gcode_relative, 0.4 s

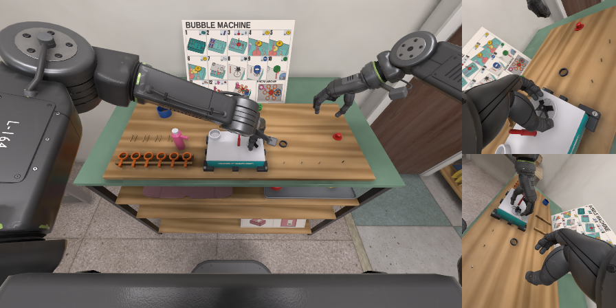R 538 -288 160, 0 0 -100, 36 93 0, 44, tips 12 11 104, 20 68 105, 6 68 106, -8 34 55, -18 33 50. L 488 -75 85, 0 0 -100, -89 45 0, 45, tips 13 -9 105, 20 -66 106, 5 -67 105, -9 -35 49, -18 -34 44. Base. Head 0 54. Camera 127 -2 523, 58 0 -82, 0 -100 0

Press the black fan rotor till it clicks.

T1 G91 G1 X0.0 Y0.0 Z0.0 A0.0 B0.0 C0.0 S43.7
T2 G91 G1 X-1.4 Y1.4 Z12.5 A0.0 B0.0 C0.0 S44.3
T2 M100 (thumb) 1.0 -1.0 0.0
T2 M100 (middle) 0.0 1.7 0.1
T2 M100 (ring) 0.1 1.0 4.4
T2 M100 (little) -1.1 -0.1 1.6
